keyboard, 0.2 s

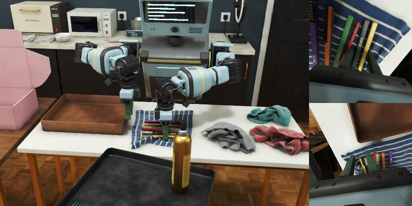R -100 573 1104, 1 100 -1, 9 1 100, 31. L 50 660 1095, 1 100 -1, 1 -1 -100, 39. Base. Camera 1477, 0 43 90, 100 -1 0

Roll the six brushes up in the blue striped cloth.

L> x3
